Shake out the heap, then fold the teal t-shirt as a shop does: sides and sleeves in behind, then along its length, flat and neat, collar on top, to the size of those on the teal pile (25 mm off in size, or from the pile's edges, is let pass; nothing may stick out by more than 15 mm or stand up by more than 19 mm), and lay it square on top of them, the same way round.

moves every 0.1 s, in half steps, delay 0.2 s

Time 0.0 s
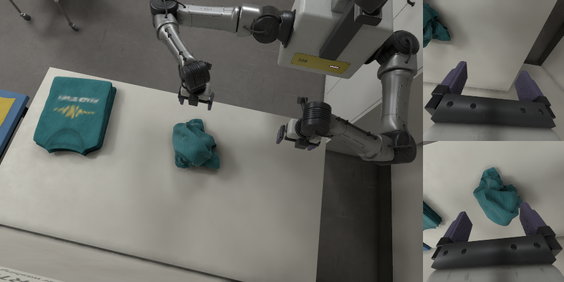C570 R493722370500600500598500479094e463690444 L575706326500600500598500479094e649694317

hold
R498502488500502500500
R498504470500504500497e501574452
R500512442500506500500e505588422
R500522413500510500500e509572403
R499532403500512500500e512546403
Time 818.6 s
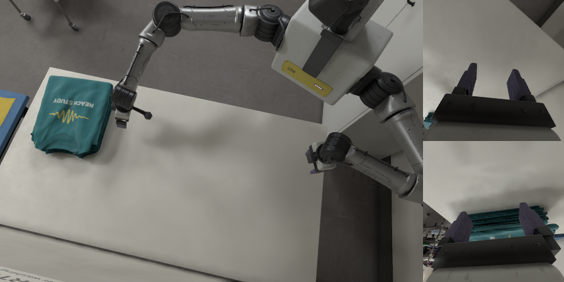C570 R415763374475597503488500401092e466693440 L603738317500600500513500401060e675688279

R541440489497502484500
R539438488500502484500
R537436484500502484500
R534440484498502486500
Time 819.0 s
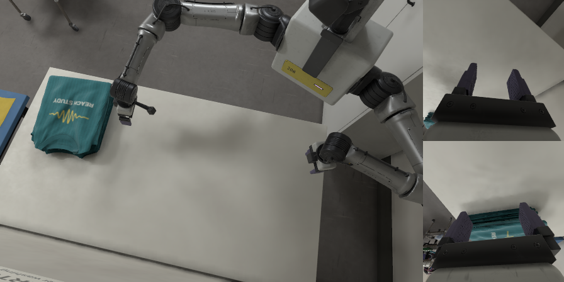C570 R423751372485599501487499401092e466688443 L603738317500600500513500401060e675687279

R531446487497502487500e502476496
R523458491498500488500
R513472494499500493500
R507486496
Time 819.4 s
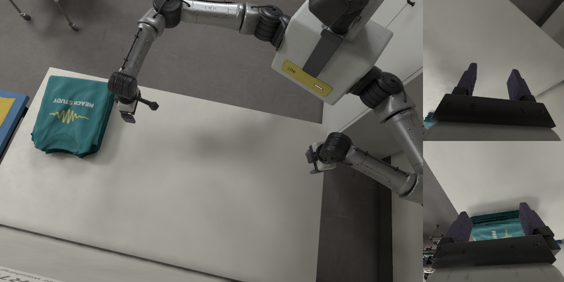C570 R431738369495600501486500401092e467683443 L603738317500600500513500401060e675687279

hold
hold
hold
hold
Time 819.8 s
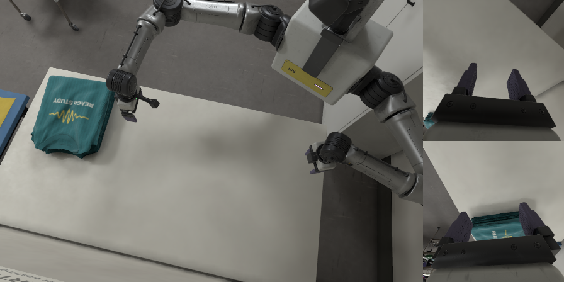C570 R434733368500600500485500401092e467682443 L603738317500600500513500401060e675687279

hold
hold
hold
hold
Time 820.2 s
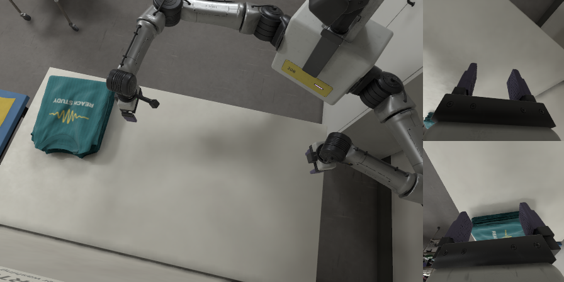C570 R434733368500600500485500401092e467682443 L603738317500600500513500401060e675687279

hold
hold
hold
hold
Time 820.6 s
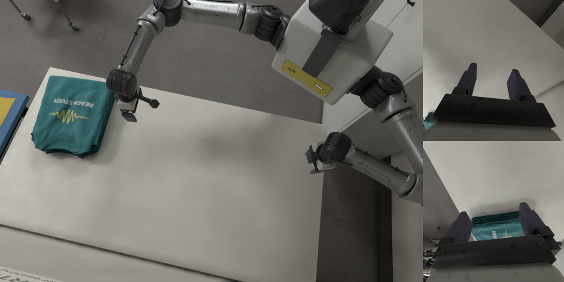C570 R434733368500600500485500401092e467682443 L603738317500600500513500401060e675687279

done
